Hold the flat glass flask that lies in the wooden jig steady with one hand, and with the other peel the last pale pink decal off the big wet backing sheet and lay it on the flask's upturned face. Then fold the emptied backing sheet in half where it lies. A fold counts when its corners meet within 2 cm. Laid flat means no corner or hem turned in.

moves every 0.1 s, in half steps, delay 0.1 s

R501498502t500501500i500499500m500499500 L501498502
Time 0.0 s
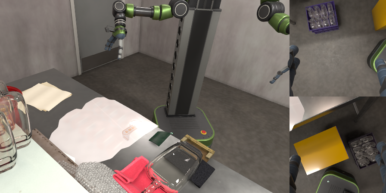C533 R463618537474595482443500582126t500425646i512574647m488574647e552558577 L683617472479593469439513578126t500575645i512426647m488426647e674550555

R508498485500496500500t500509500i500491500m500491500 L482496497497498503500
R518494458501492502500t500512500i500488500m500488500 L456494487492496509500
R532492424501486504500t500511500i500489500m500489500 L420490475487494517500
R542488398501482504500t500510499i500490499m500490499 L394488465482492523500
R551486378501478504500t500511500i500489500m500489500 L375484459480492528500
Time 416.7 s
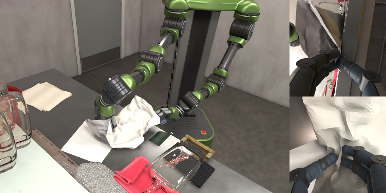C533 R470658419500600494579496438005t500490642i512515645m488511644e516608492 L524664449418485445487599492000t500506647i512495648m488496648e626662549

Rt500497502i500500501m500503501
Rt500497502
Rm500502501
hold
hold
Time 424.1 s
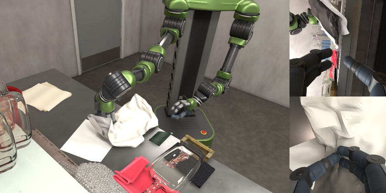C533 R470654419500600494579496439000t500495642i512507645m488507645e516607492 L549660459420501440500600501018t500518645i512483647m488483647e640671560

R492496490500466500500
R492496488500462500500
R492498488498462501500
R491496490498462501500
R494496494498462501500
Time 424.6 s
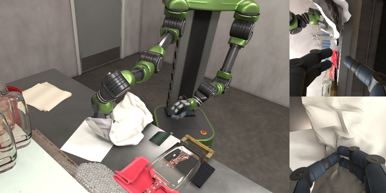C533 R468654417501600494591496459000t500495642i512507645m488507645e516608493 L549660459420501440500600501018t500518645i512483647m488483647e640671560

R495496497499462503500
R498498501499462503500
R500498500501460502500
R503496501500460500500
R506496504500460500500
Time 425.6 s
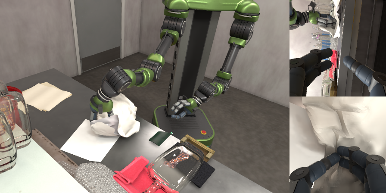C533 R469653417504600495599497512000t500495642i512507644m488507645e517622498 L549660459420501440500600501018t500518645i512483647m488483647e640671560

hold
hold
hold
hold
hold
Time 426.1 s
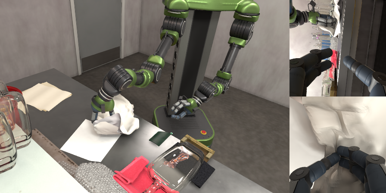C533 R470654418504600495598497521000t500495642i512507644m488507645e517626500 L549660459420501440500600501018t500518645i512483647m488483647e640671560

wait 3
R509496510500490500500
R518496517500478500500
R526498523500470500500
R530498526500466500500
R530498526500466500500
R530498528500466500500
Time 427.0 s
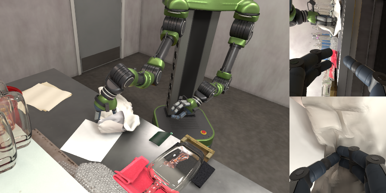C533 R473654421505600496594497534000t500495642i512507644m488507645e518631502 L549660459420501440500600501018t500518645i512483647m488483647e640671560

R533498531500466500500
R535498535500464500500
R538496538500464500500
R538496538500464500500
R538498540500466500500
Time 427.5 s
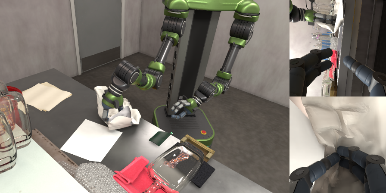C533 R480653427506600497583497556000t500495642i512507644m488507645e521640507 L549660459420501440500600501018t500518645i512483647m488483647e640671560

R538498540500466500500
R539500542500466500500
R539500542500466500500
R537500543500466500500
R534500539502468499500
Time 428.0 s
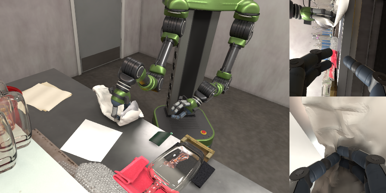C533 R487654435506600498567497574000t500495642i512507644m488507645e523648513 L549660459420501440500600501018t500518645i512483647m488483647e639671560

R524500528502478499500
hold
R506498506
hold
hold
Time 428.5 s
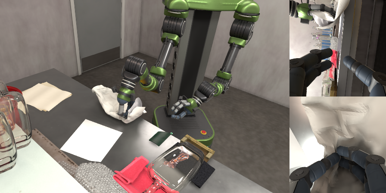C533 R492654440506600500556497583000t500495642i512507644m488507645e525651516 L549660459420501440500600501018t500518645i512483647m488483647e639671560

hold
hold
hold
R500498500
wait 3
R501506502 L498496494500514500500
R501516502 L494496487500530500500
R500524500 L489494478500542500500
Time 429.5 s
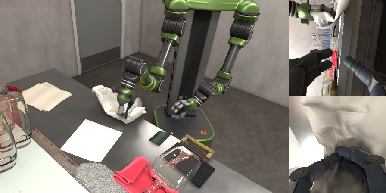C533 R492654439506600500556497583000t500495642i512507644m488507645e525651516 L549660459420501441500600501018t500518645i512483647m488483647e639671560

R500526500 L488494477500548500500
R500520500 L488492477498548501500
L489490478498546501500
L493492485500534500500
hold
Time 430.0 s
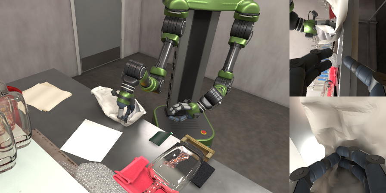C533 R491658439506600500556497583000t500495642i512507644m488507645e525653518 L546660455405500468500600500018t500518645i512483647m488483647e637664547

hold
hold
hold
R504500505501498497500
R505498509503498497500t500504498i500498499m500497498
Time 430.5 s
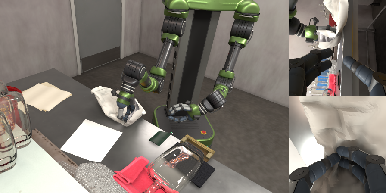C533 R491659439506600500556497583000t500495642i512507644m488507645e525653518 L545659454403501476501600500018t500518645i512483647m488483647e637662543

R506498511505500496500t500491502i500509502m500508501
R508498510505500496500t500479503i500519502m500518501
R508496510505500496500t500476503i500521502m500520502
R508496510507500496500t500478502
R508496510507500496500t500484501m500509501
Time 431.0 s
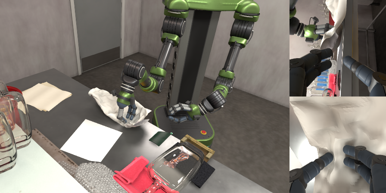C533 R492659440508600503556493583024t500479645i512521646m488520646e525653518 L545659454403501476501600500018t500518645i512483647m488483647e637662543

R508496510507500496500t500490500m500503500
R508498510507500496500t500494500
R508498510505500496500t500502500i500498500m500497500
Rt500511499i500494499m500493499
Rt500503500i500499500m500501500
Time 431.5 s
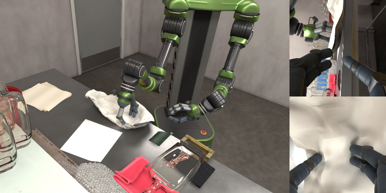C533 R493658442511599507555488582047t500464645i512528646m488528647e524652517 L545659454403501476501600500018t500518645i512483647m488483647e637662543

R501498504502500499500i500499500m500499500
Rt500500501i500503501m500504501
R501498502m500502500
Ri500502500m500502500
Rt500502501
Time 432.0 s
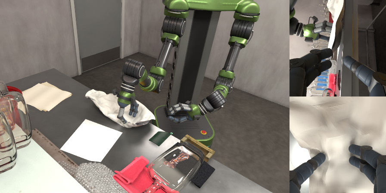C533 R494658443512599508555487582039t500471646i512528647m488527647e524651517 L545659454403501476501600500018t500518645i512483647m488483647e637662543

Rt500501500
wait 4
Rt500499500 L496498499499494503500t500507500i500493500m500493500
L490500495499488503500t500516500i500484500m500484500
L485502494500484500500t500518500i500482500m500482500
L483502493500484500500
L480502492500482500500
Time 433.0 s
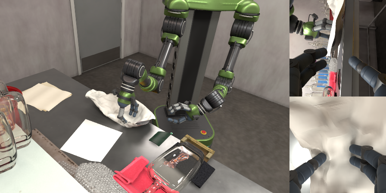C533 R494658443512599508555486582039t500471645i512528646m488528647e524651517 L544659453404500471500600500043t500531646i512471647m488471647e636662544

Rt500499500 L480502492500482500500
L480504492500482500500
L483502493500482500500
L483502493500482500500
L483502493500484500500
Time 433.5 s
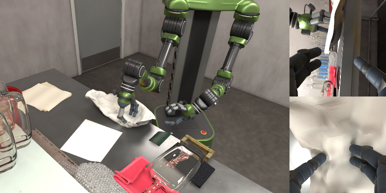C533 R494658443512599508555486582039t500471645i512528646m488528647e524651517 L540660451408500460500600500056t500537646i512464647m488464647e634663546

Rt500498501 L488502495500488500500
hold
hold
L501498502
hold
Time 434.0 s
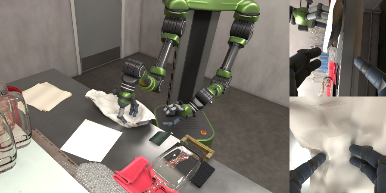C533 R494658443512599508555487582040t500471646i512528646m488528647e524651517 L538661450412500453500600501056t500537645i512464647m488464647e632663547

Rt500499500
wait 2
L501496497499514498500
L502496493499530498500
L503494489501542496500
L504494486501546496500
L502492487501548496500
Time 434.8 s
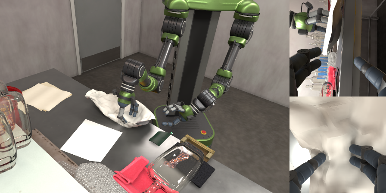C533 R494658443512599508555487582040t500471646i512528646m488528647e524651517 L538661449407502464501600501056t500537646i512464647m488464647e632660542

L502492487501548496500
L503492489501548496500
L503492489501548496500
L503492489500548494500
L503490489500544494500
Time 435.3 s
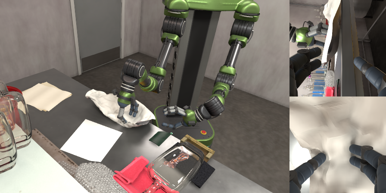C533 R494658443512599508555487582040t500471646i512528646m488528647e524651517 L538660447400505496505600500056t500537646i512464647m488464647e630646527

L502492493501532496500
L502494499
hold
hold
hold
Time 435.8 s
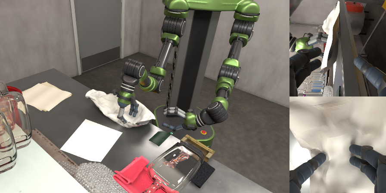C533 R494658443512599508555487582040t500471646i512528646m488528647e524651517 L538659445402507517507600499056t500537645i512464647m488464647e626629515

hold
R504500505 L504494511501488496500t500495500i500505500m500505500
R507500508 L505490522501478489500
R510500511 L508488531499468485500t500495500i500505500m500505500
R511500513 L509484535499462485500t500498500i500501500m500501500
R511500513 L507484535499460485500t500496499i500504499m500504499
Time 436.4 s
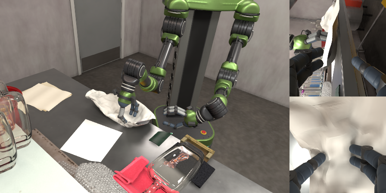C533 R494658443512599508555487582040t500470646i512528646m488528647e525652517 L538658447401512508512599500047t500533646i512468647m488468647e628639521

R509500514 L507484534501460485500t500497500i500503500m500503500
R511500513t500501500 L504484532501462485500t500496499i500503499m500504499
R511500513 L501486529501462485500t500499500i500502500m500502500
L497486528501462485500i500501500m500501500
L490486526504462486500
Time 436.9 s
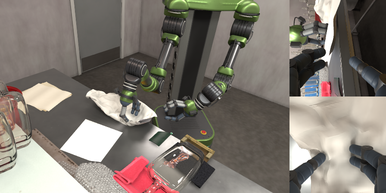C533 R496658446512599508555487582040t500471646i512528646m488528647e526654518 L539656453404523481522597505040t500528645i512472646m488472646e629653534

L481482525506462485500
L473484521508462485500
L469482521508462485500
L466484519510460484500
L464482520509462482500
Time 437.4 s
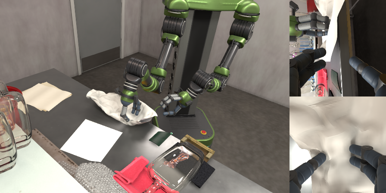C533 R496658446512599508555487582040t500471645i512528646m488528647e526654519 L536654457416534458530594516040t500529645i512472646m488472647e623655541

L466482517508462485500
L473486515505472488500
L486492509
hold
hold
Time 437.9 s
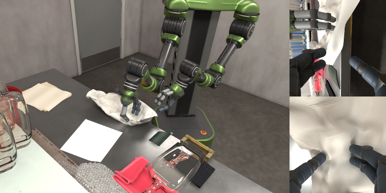C533 R496658446512599508555487582040t500471645i512528646m488528647e526654519 L530651459431543442533590528040t500529645i512472646m488472647e615651543

hold
L503504501493508511500t500498500i500503500m500503500
L502508499486514521500t500489500i500511500m500511500
L504514499480520530500t500497500i500502500m500502500
Rt500499500 L502514499479522532500t500499500i500502500m500502500
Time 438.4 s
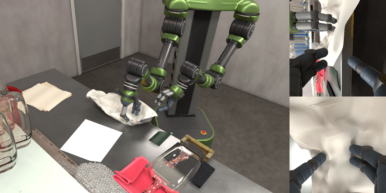C533 R496658446512599508555487582039t500471645i512528646m488528647e526654519 L530652459426537443529593523029t500524645i512477647m488477647e617653543

L501512497477520533500t500496500i500505500m500505500
L499512496479518532500t500494499i500505499m500505499
L494510489479514532500t500498500i500503500m500503500
L490508482479510532500t500499500i500502500m500502500
L484506478481508532500t500495499i500505499m500505499
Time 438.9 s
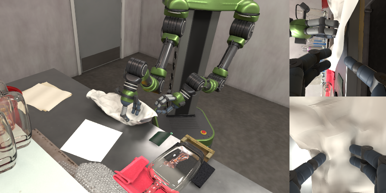C533 R496658446512599508555487582040t500471645i512528646m488528647e526654519 L528654458414512450510599506022t500520645i512481646m488481646e625660548

L483500474481506532500t500499500i500501500m500501500
L484496476485504526500t500495499i500504499m500504499
L486492477491502518500t500500501i500500501m500501500
L486484482t500496499i500503499m500504499
L486480483t500502501i500499501m500498501
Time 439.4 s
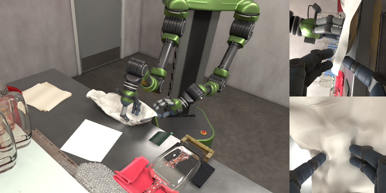C533 R496658446512599508555487582040t500471645i512528646m488528647e526654519 L525654453412491453492600496015t500516645i512484646m488485646e627661547

L487480485
L489482485i500498501
Rt500499501 L489484485498500501500
L489488485
L487492485
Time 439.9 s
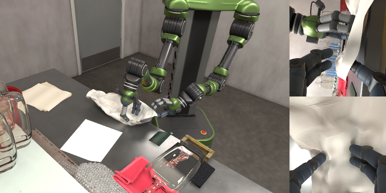C533 R496658446512599508555487582040t500471645i512528646m488528647e526654519 L522650449412490453491599495017t500518645i512483647m488483647e624657544

L487492485
L491494490
L496496495
Rt500499500
hold
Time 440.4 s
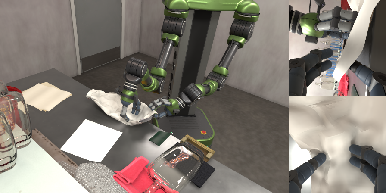C533 R496658446512599508555487582040t500471646i512528646m488528647e526654519 L520649447412490453491599495017t500518645i512483647m488483647e622655541

hold
L494494496506500485500
L488492489510502472500
L482488485512502460500
L482490483515504455500
L484490482515504455500
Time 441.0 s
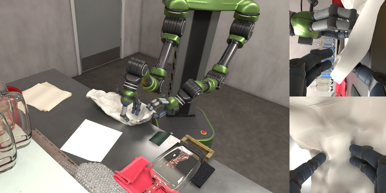C533 R496658446512599508555487582040t500471646i512528646m488528647e526654519 L518649445411505454505600500018t500518645i512483647m488483647e619650538

L483490480514504458500
L483492480513502462500
L483494480514502464500
L484498482512504465500
L486502483512504465500
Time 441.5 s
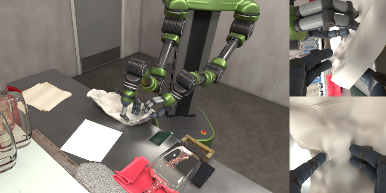C533 R496658446512599508555487582040t500471646i512528646m488528647e526654519 L514649441415533458532594509018t500518645i512483647m488483647e610635529

L490510489509504470500
L496514493508504474500
L501518496508504479500
L503518497507504483500
Rt500498500 L504512499505502488500
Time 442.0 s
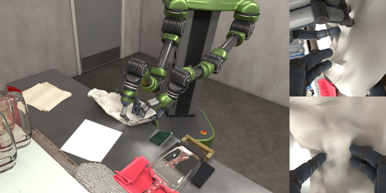C533 R496658446512599508555487582040t500471646i512528646m488528647e526654519 L512652438422551463550586513018t500518645i512483647m488483647e603617523

hold
hold
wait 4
Rt500499501
L504498505
hold
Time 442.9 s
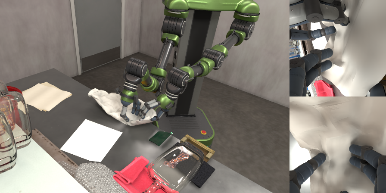C533 R496658446512599508555487582040t500471645i512528646m488528647e526654519 L513653438424555464554583514018t500518645i512483647m488483647e601610522

hold
Rt500499500
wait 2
L501500504498500501500t500506500i500494500m500494500
L502502506496498501500t500508500i500492500m500492500
L502504506494498500500
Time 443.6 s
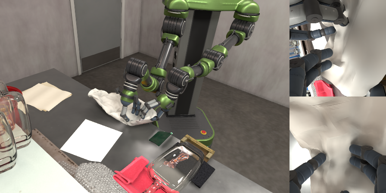C533 R496658446512599508555487582040t500471645i512528646m488528647e526654519 L513653438424555464554583514020t500519645i512482647m488482647e602611522

L502506506494498500500
hold
hold
Lt500501500
hold
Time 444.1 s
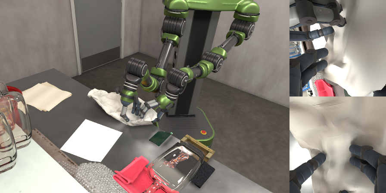C533 R496658446512599508555487582040t500471645i512528646m488528647e526654519 L513654438425553462553584512033t500525645i512475647m488475647e602615523

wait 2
L504498505487506500500t500496500i500505500m500505500
L504498507477512499500
L506500511468518498500t500496500i500505500m500505500
L506498511463520497500t500500501i500501500m500501500
L504502511463520497500t500496499i500504499m500504499
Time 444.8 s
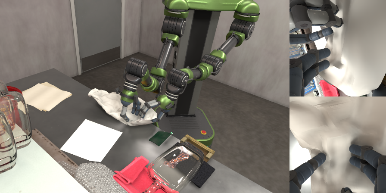C533 R496658446512599508555487582040t500471645i512528646m488528647e526654519 L513655439423550461554584501025t500522645i512480647m488479647e603621526

L504502511461520498500t500497500i500502500m500502500
L505504509461518498500t500496499i500504499m500504499
L505504509461516498500t500499500i500500501m500501500
L505504509461516498500i500499500
L502504508460516498500i500499500m500499500
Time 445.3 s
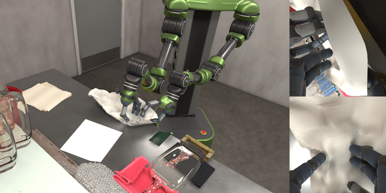C533 R496658446512599508555487582040t500471645i512528646m488528647e526654519 L513655441418542460554579472018t500518645i512483646m488483646e606634531

L504504507459516497500
L504506507459516497500
L505506509461514496500
L503506510461514498500
L502502508472510499500
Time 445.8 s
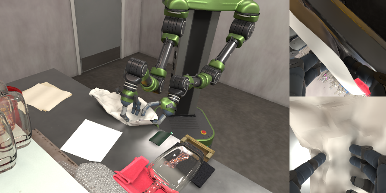C533 R496658446512599508555487582040t500471645i512528646m488528647e526654519 L514656442415532459551567446019t500519645i512482646m488482646e610643537

hold
hold
Rt500500501
hold
hold
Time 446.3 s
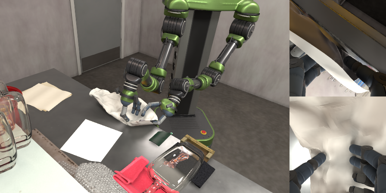C533 R496658446512599508555487582040t500471645i512528646m488528647e526654519 L514657443413528459549559436019t500519645i512482646m488482646e612646539

hold
Rt500499500
L500500500
hold
L500498500
Rt500499500
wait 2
Rt500499500 L500500500501500497500
L500502500500502494500
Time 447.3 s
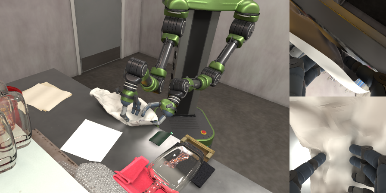C533 R496658446512599508555487582040t500471646i512528646m488528647e526654519 L514657442413528459549559436019t500519645i512482646m488482646e612646539

L500504500501502489500
L500506500500502487500
L500506500502500487500
L500506500502500487500t500501501
L501506502
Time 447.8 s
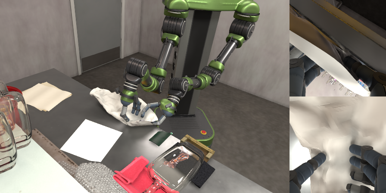C533 R496658446512599508555487582040t500471645i512528646m488528647e526654519 L513658442415534460552556436019t500518645i512482646m488482646e610644538

Lt500502501
Lt500503501
hold
Lt500504501
hold
R501498502t500496500i500504500m500504500
R498484501t500495500 Lt500504501
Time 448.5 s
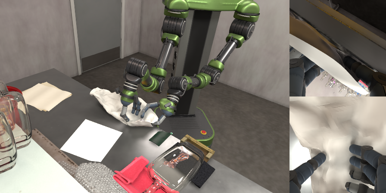C533 R496658446512599508555487582040t500471645i512528646m488528647e526654519 L513658442416537460554554436018t500518645i512482646m488482646e609643537

R493466498t500494500 Lt500505501
R485450494m500502500
R483442493t500499500
R481450494489506499500t500501500
R481460494477512499500 Lt500505501
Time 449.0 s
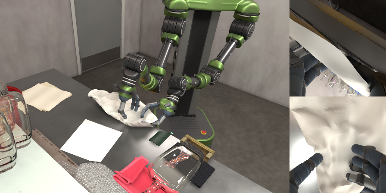C533 R494651445512599508555486582049t500465645i512532646m488532647e524650516 L513658442416537460554554436019t500518645i512482646m488482646e609643537

R477470495465520501500
R475476494458522501500t500501500 Lt500506502
R472480492454524502500
R474482490454524502500
R472482490454526502500
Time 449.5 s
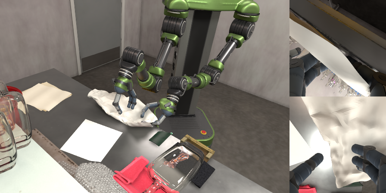C533 R489646443511598482566507575048t500466645i512532646m488532647e522653519 L513658442416537460554554436020t500519645i512482646m488482646e609643537

R472482492454526502500
R474482492454526502500
R474484492454524502500
R474484490454524502500
R474484490454524502500 Lt500506501
